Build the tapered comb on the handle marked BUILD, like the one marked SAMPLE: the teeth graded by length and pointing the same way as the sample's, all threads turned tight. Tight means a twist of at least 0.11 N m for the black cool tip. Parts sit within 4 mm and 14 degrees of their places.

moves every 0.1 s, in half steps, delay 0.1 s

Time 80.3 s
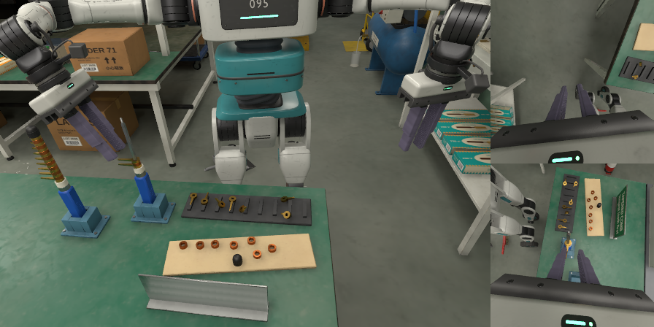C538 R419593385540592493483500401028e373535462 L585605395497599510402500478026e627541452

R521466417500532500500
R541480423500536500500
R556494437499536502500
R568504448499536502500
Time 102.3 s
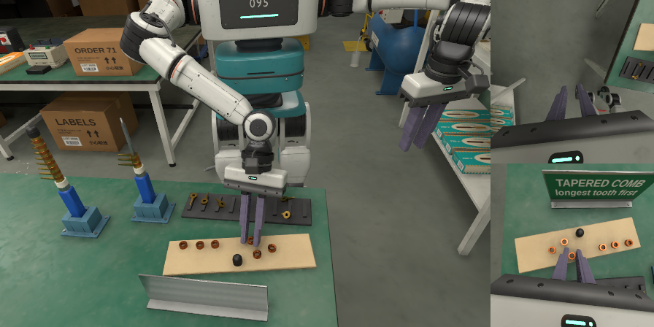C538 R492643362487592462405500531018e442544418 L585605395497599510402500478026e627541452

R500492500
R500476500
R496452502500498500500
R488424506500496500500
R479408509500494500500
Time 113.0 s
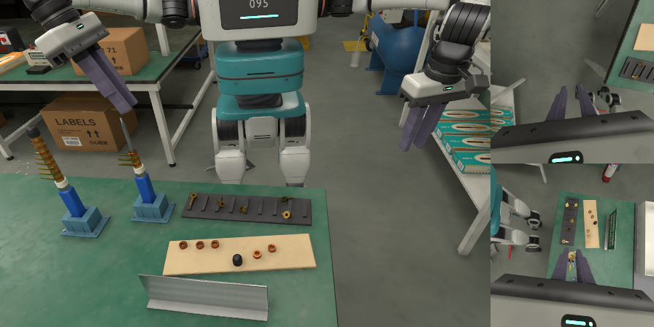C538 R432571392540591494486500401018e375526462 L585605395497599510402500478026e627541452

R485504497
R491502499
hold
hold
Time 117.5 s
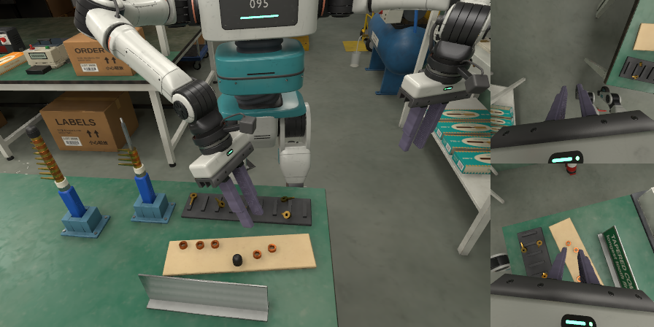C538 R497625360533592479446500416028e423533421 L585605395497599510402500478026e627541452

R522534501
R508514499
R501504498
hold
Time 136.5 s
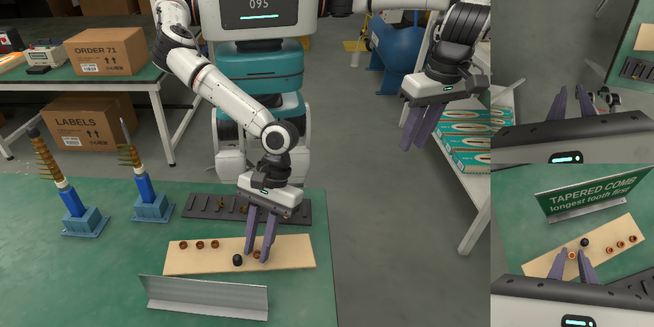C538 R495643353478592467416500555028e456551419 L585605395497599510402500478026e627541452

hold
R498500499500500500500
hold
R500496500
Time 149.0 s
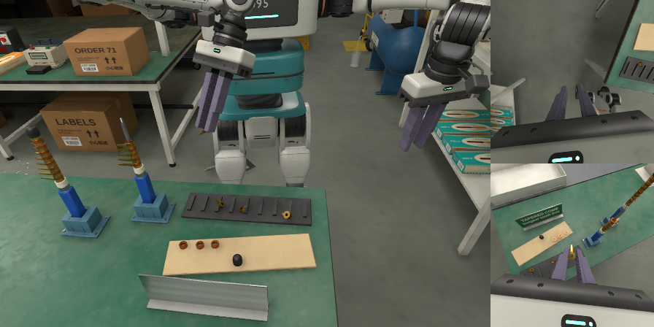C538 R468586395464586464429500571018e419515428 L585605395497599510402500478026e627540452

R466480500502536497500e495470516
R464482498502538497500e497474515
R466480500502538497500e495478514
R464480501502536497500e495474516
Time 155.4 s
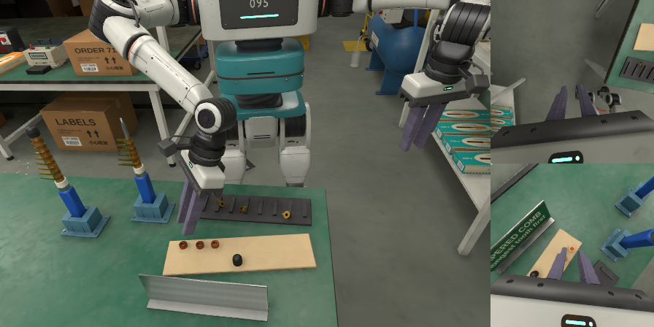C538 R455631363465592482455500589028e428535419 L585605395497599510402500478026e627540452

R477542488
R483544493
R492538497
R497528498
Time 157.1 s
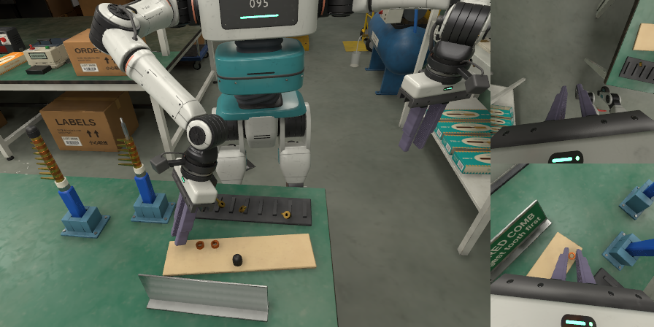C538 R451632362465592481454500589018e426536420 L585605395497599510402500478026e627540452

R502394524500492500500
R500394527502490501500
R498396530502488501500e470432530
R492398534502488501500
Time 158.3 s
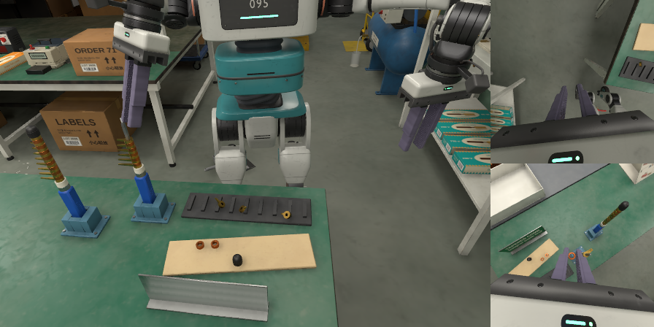C538 R433572385471592473433500575018e393506449 L585605395497599510402500478026e627540452

R462494529
R480502517
R491502509
hold
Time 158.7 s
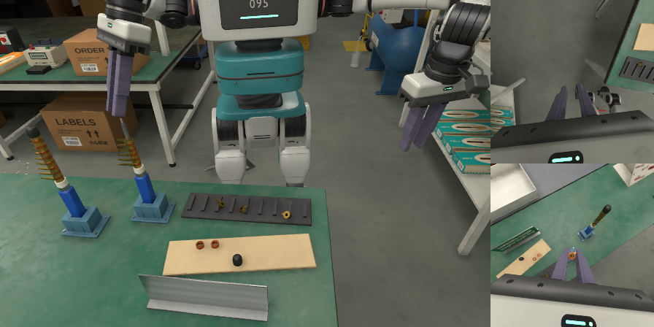C538 R427571390470592473433500574018e388508454 L585605395497599510402500478026e627540452

hold
R500502500
hold
hold
R500508500
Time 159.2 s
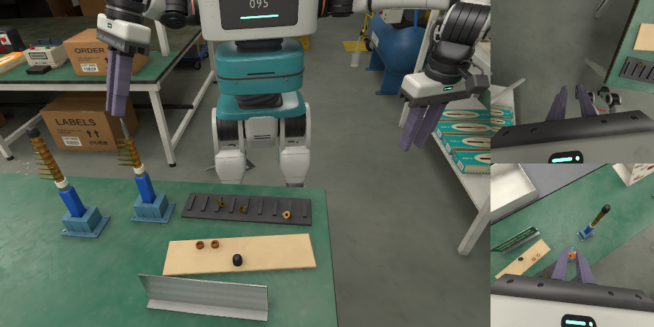C538 R427571390470592474433500575018e388508454 L585605395497599510402500478026e627540452

R500518500
R498526499
R497530500
R499540502
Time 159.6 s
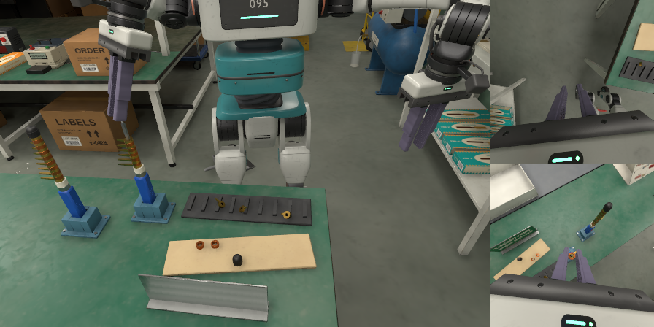C538 R427576390470592474433500575018e387510453 L585605395497599510402500478026e627540452

R502548501
R500544500
R500532500500500500510
R500516500
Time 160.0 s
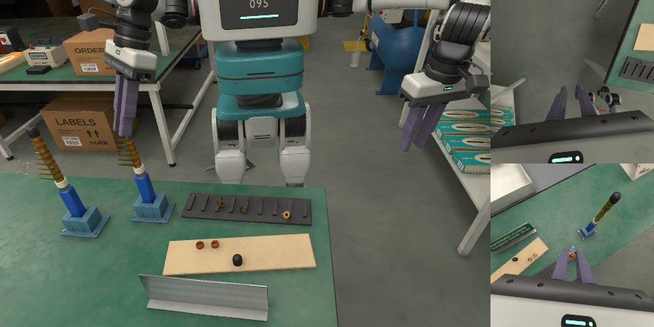C538 R427585390470592474433500575018e387513452 L585605395497599510402500478026e627540452

hold
R500500500
R502498501
R510492507
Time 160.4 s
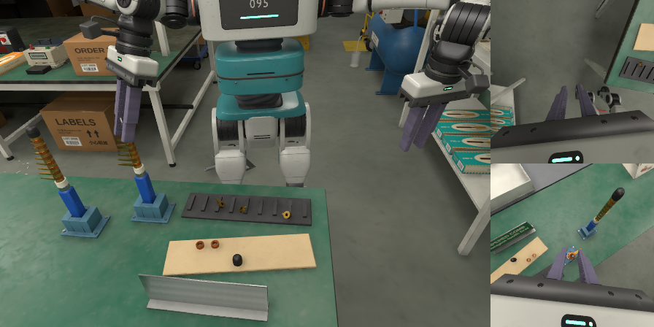C538 R427586390470592474433500575028e387513452 L585605395497599510402500478026e627540452

R523484517500498500500
R544478527501494498500e517476497
R564478532502490497500e523472492
R563490519504480495500e518486489
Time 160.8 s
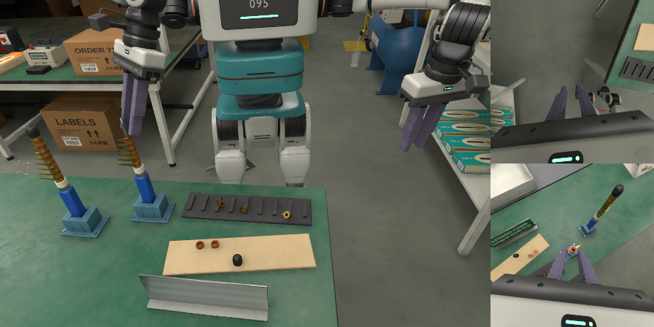C538 R434583394472592473431500572028e390509451 L585605395497599510402500478026e627540452

R550504502508470493497e507502490
R539512491510464493500e500510493
R533512489510464493500
R531512491509464494500
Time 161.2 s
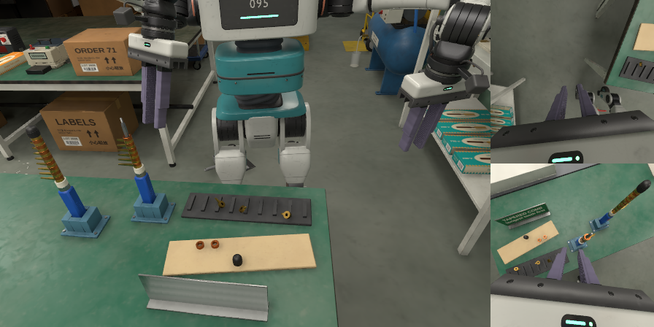C538 R445583395482595473416499555025e391510448 L585605395497599510402500478026e627541452

R531512491509464494500
R530516490509466494500
R528516488511466495500
R529516491512464497500
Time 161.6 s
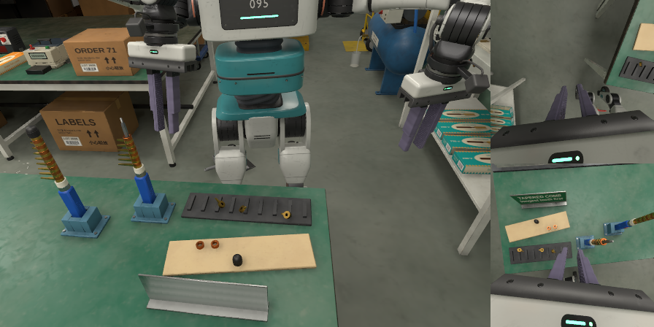C538 R451587393492597477405500530025e392514445 L585605395497599510402500478026e627541452

R529518491511464498500
R529518491510466497500
R529518491510466497500
R526520492510464500500
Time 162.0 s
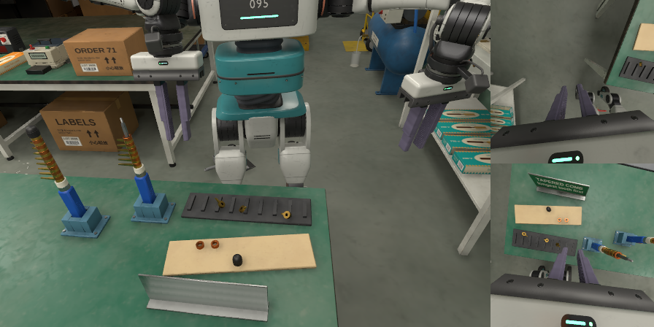C538 R458590391499599485400500504025e396517441 L585605395497599510402500478026e627541452

R526520492512464501500e526506474
R528520493512464501500
R526522494510466503500
R526522494510466503500
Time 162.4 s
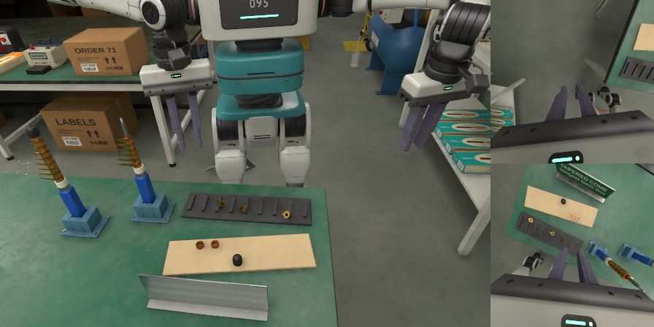C538 R464595389501600494403500476025e402519434 L585605395497599510402500478026e627540452

R525522496510464503500
R525524496509464504500
R524524498508466506500
R524524498508466506500
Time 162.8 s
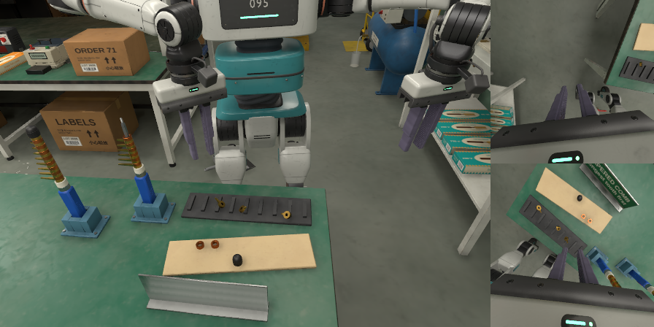C538 R469600388499600502413500451025e410522428 L585605395497599510402500478026e627540452

R523524499508466506500
R520526500508466506500
R520528500507464508500
R519528501507464508500
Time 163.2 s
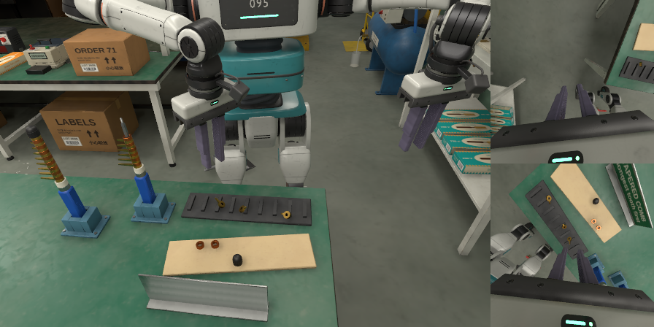C538 R474606388493599508429500430025e419526424 L585605395497599510402500478026e627540452

R518528503507466508500
R516528505506466509500
R515530506505464511500
R514530505505464511500
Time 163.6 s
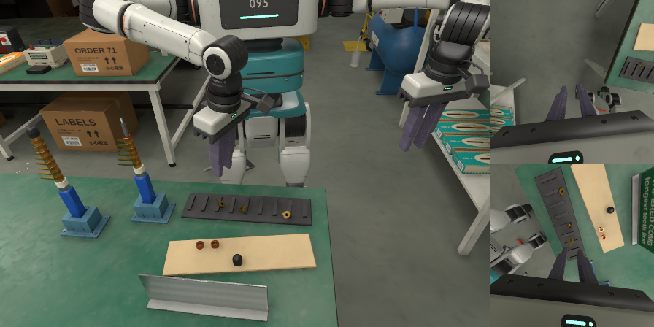C538 R478612389483598509451500413025e428530420 L585605395497599510402500478026e627540452

R511532505505466511500
R508536506503466510500
R507542508503466510500e528512496
R501550508501474508500
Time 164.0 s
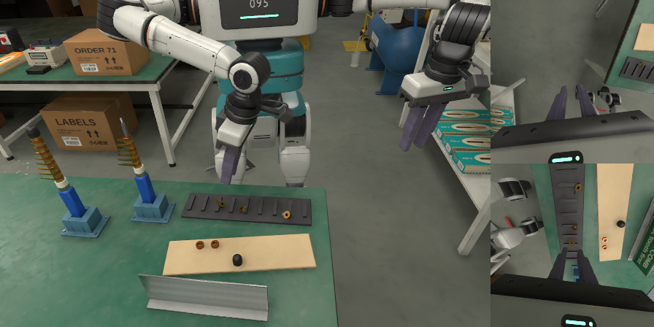C538 R480620390473596507476500403025e435533419 L585605395497599510402500478026e627540452

R497552508501482506500
R494538505
R496518502
hold
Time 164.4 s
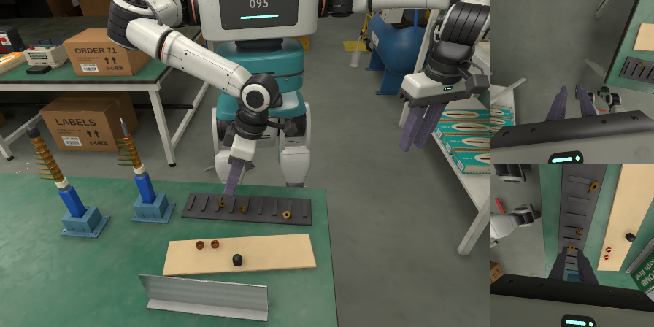C538 R480629392469595504487500401025e437537418 L585605395497599510402500478026e627540452

R500502500
hold
hold
R494508501
R486518502
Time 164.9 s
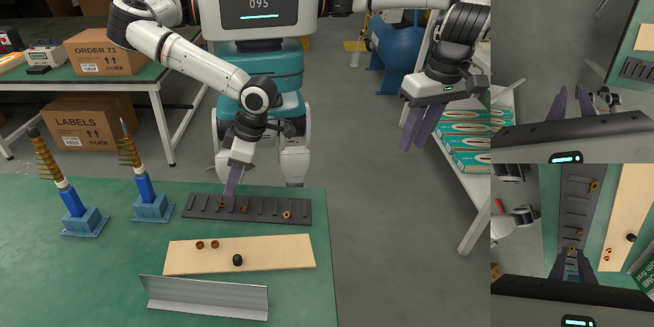C538 R480630392470595504487500401025e437537418 L585605395497599510402500478026e627540452

R480532503
R480542503
R486544502
R494538501
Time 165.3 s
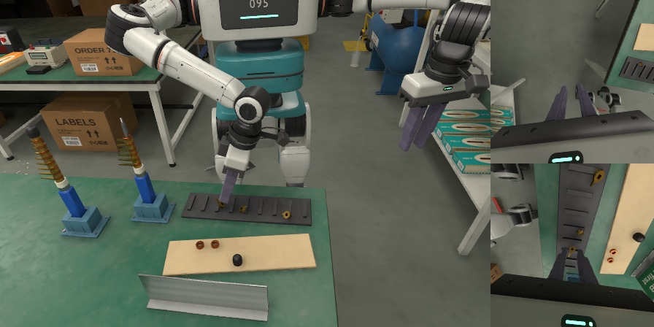C538 R476637392469595504487500401025e435542418 L585605395497599510402500478026e627540452

R498528499
R500520500
R500510500
hold
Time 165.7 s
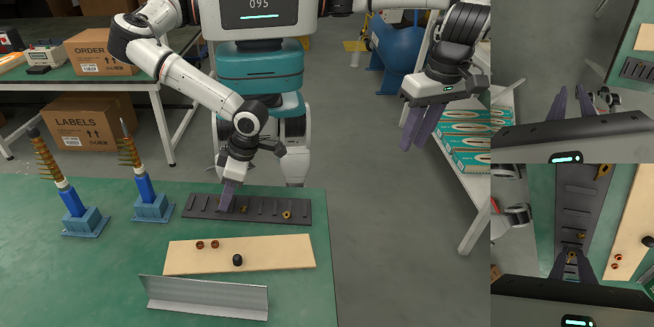C538 R475643392469595504487500401025e435545418 L585605395497599510402500478026e627540452

hold
R500500500500500500491
hold
hold
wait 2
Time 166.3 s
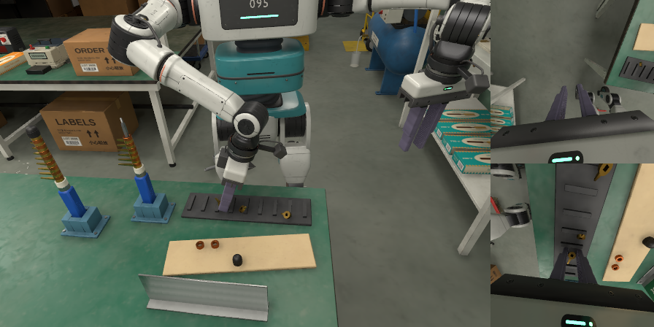C538 R475643392469595504487500401018e435545418 L585605395497599510402500478026e627540452

hold
R501492498
R500478497
R496454495500498497500
R491428491499496494500
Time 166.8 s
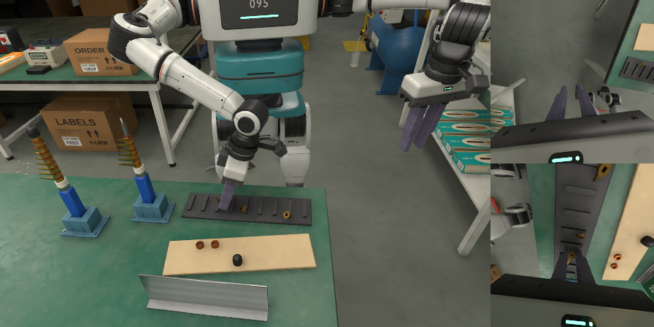C538 R475640392470595504487500401018e433541418 L585605395497599510402500478026e627540452

R486410492498494489500
R481406499498492479500
R474406506499488474500e407446536
R470406510500486473500
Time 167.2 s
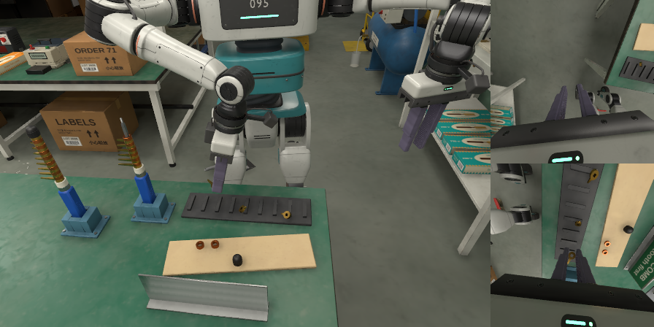C538 R472620391481598501493500400018e417530423 L585605395497599510402500478026e627540452

R468408514500488473500
R462410514500488473500
R458412514503486472500
R455414511503486472500
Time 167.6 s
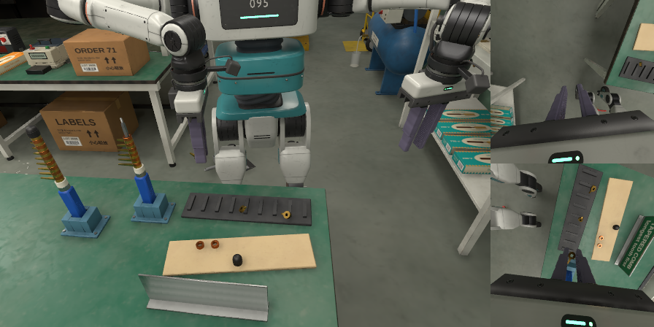C538 R464600394503600499503499400018e396525436 L585605395497599510402500478026e627540452

R450418508504488474500
R445422504504488474500
R438426497504488474500
R430434491504488474500e467504542
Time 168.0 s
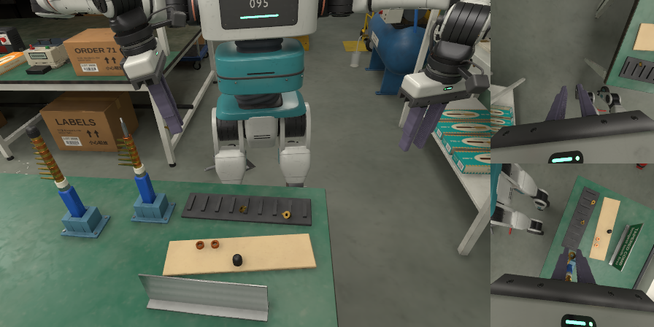C538 R452581395524597503513499401018e384527449 L585605395497599510402500478026e627540452

R427450489505488476500
R429466488503492485500
R441484489503496492500
R456496493
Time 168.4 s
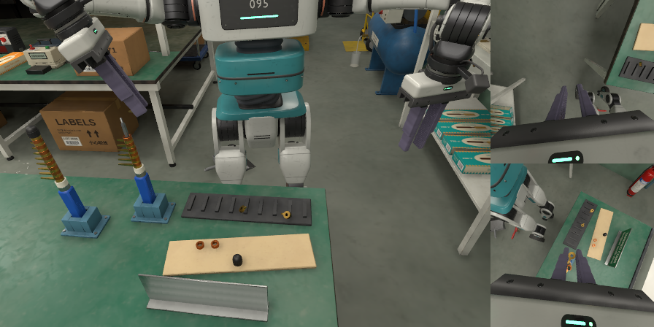C538 R437571393539592507520500402018e379528454 L585605395497599510402500478026e627541452

R469500495500498500500
R482502497
R491502499
R496502499
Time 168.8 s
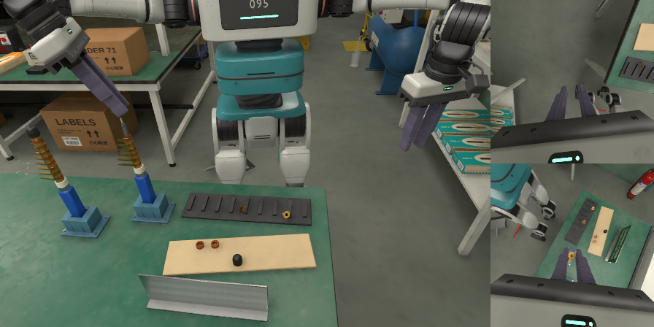C538 R431571392539592508521500402018e379529454 L585605395497599510402500478026e627541452

R497502500
hold
R500500500
hold
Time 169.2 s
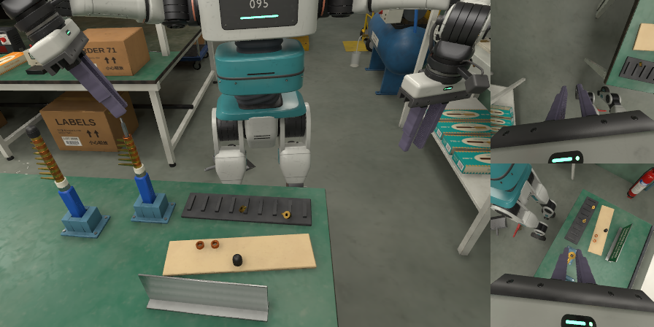C538 R430571392539592508521500402018e379529454 L585605395497599510402500478026e627541452

hold
R500508500
R501518498
R501524498
R500528500
R499534502
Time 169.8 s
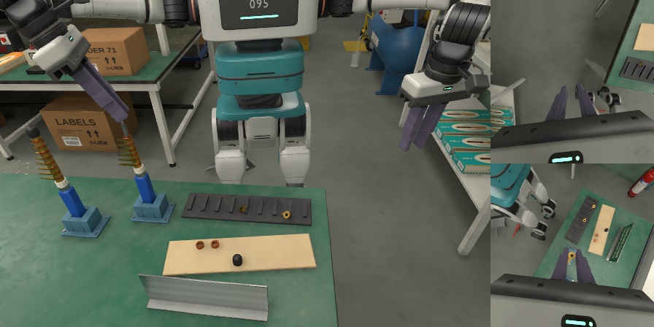C538 R430575392539592508521500402018e378531455 L585605395497599510402500478026e627541452

R498538499
R500536500
R500528500500500500510
R500514500
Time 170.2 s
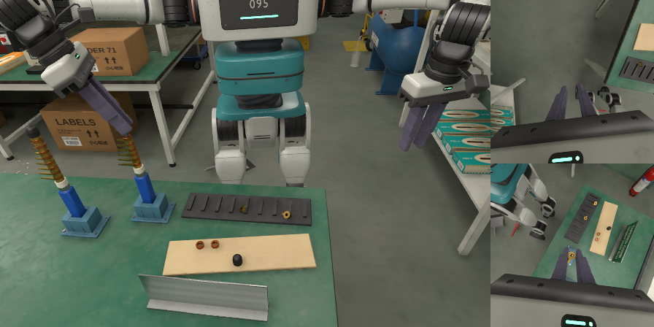C538 R430583392539592508521500402018e377534455 L585605395497599510402500478026e627541452

R500504500
hold
hold
hold
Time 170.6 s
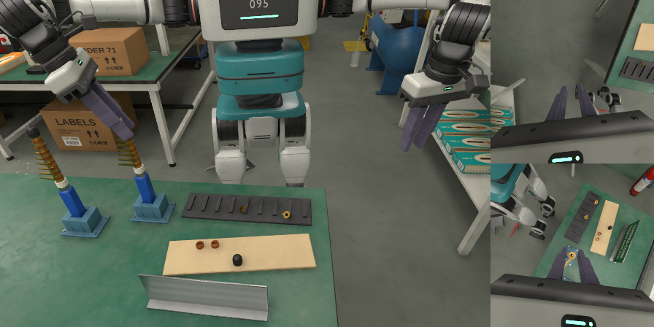C538 R430584392539592508521500402028e377534455 L585605395497599510402500478026e627541452

R498498499
R488492496
R475480494
R459460488500502500500
R457444478500506500500e508478496
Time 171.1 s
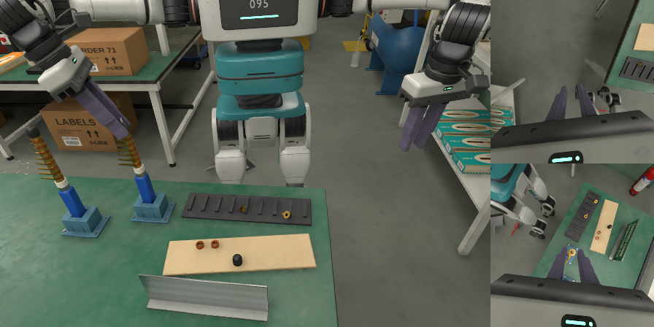C538 R426581391539592508521500402028e377533455 L585605395497599510402500478026e627541452

R486442475500518500500e510472493
R522450474500532500500
R537468477500538503500
R541486481499538502500
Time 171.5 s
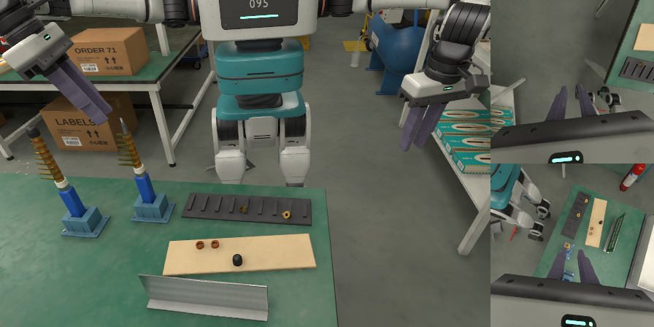C538 R425570385540592501503500400028e379528454 L585605395497599510402500478026e627540452

R542498483500536500500
R541504485501536498500
R541510485498538499500
R539516487498538499500
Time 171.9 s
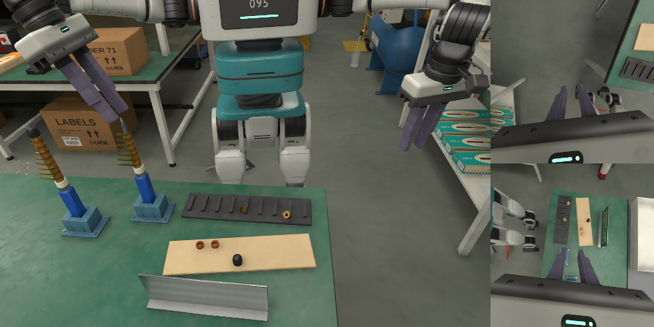C538 R434569382538592490475500403028e379527455 L585605395497599510402500478026e627540452

R537518487500536500500
R535522489500536500500
R534524488500538500500e503492500
R531526488500538497500e505490496
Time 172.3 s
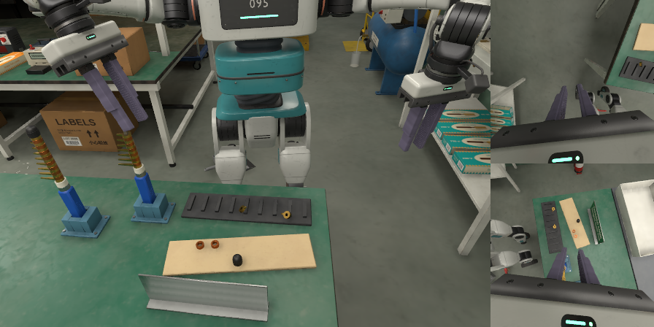C538 R443574379534592480449500414028e380526454 L585605395497599510402500478026e627540452

R530528490498538499500
R529530491500538500500
R529530491500538500500
R527532490500536500500
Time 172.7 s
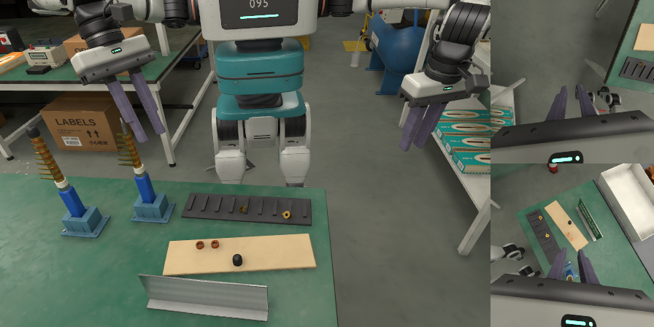C538 R449580377527592471426500432028e382525452 L585605395497599510402500478026e627540452

R524534490500536500500
R523534489501538498500
R521536491501538498500
R521536491498538499500
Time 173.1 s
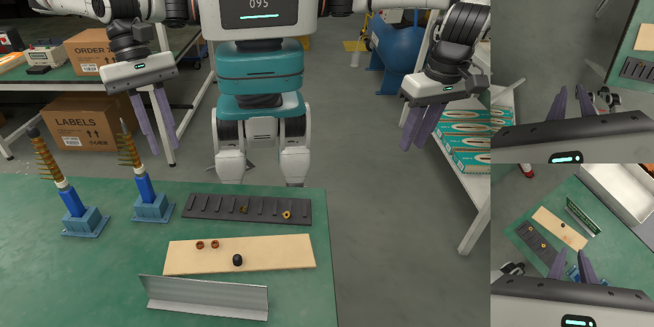C538 R455588374518592465410500456028e386524446 L585605395497599510402500478026e627540452

R519536491498538499500
R519538491500538500500e535490469
R518538493500538500500
R516538492500538500500
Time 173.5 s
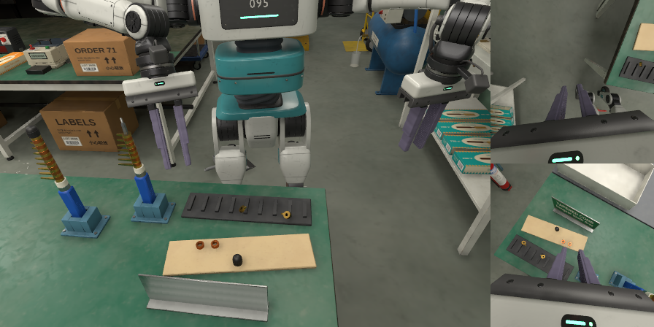C538 R459596372507592461401500483028e394523439 L585605395497599510402500478026e627540452

R513540492500538500500
R513540492500536500500
R513540492500536500500
R511540491500538500500
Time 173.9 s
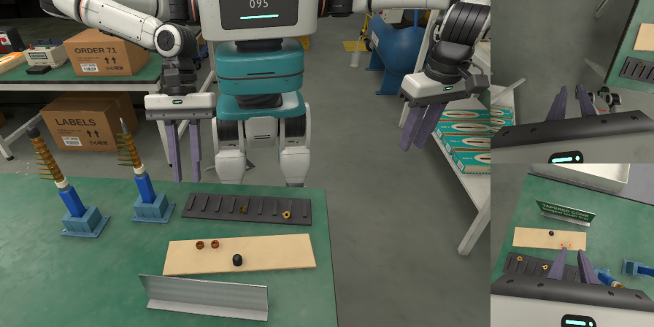C538 R462605371495592461401500511028e403525432 L585605395497599510402500478026e627540452

R510540493500538500500
R509542491498538499500
R510550490498536499500
R508558489500534500500e550530472
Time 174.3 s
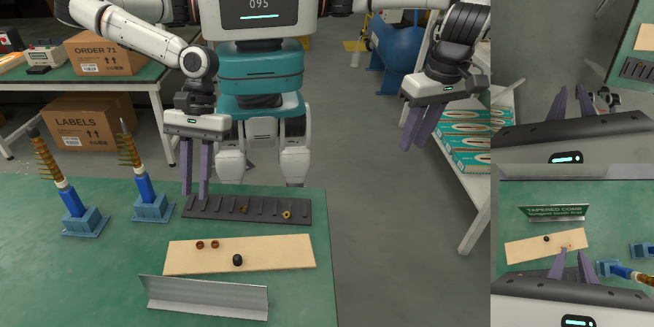C538 R464615369484592463408500540028e413530425 L585605395497599510402500478026e627540452

R503564485500526500500e544530477
R501564486500514500500
R498542489500506500500
R498518493
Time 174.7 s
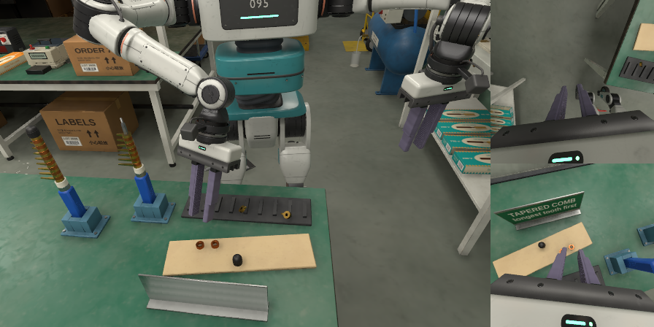C538 R465628366478592467416499554028e420536421 L585605395497599510402500478026e627540452

R500506497
hold
hold
hold
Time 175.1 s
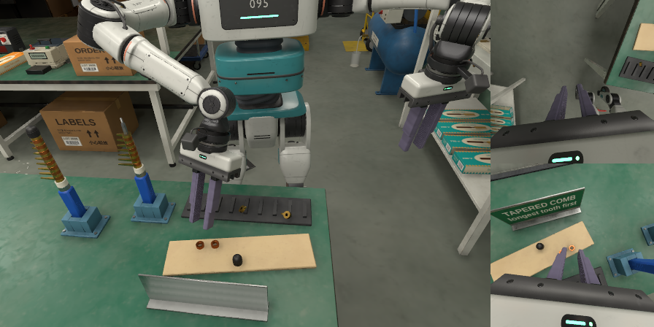C538 R465630365478592467416500555028e420537421 L585605395497599510402500478026e627540452

R496506492
R491516486
R487532481
R487544478
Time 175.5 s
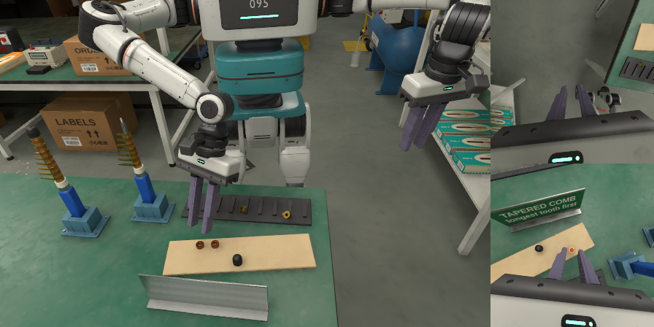C538 R463633362478592467416500555028e421539421 L585605395497599510402500478026e627540452

R489544485
R495538494
R500528497
R501520498
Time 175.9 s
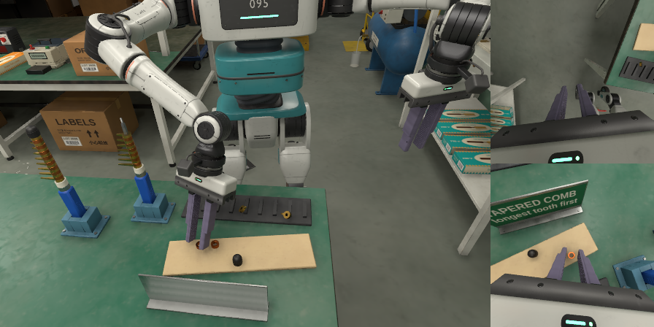C538 R462642360478592467416500555028e422545420 L585605395497599510402500478026e627540452

R500512500
hold
hold
R500498500498500499488
hold
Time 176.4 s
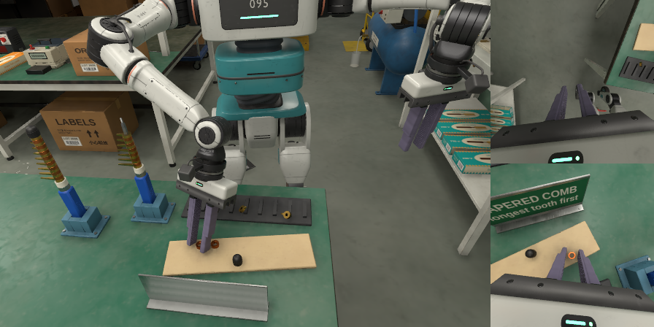C538 R462643360478592467416500555028e422545420 L585605395497599510402500478026e627540452

hold
hold
hold
hold
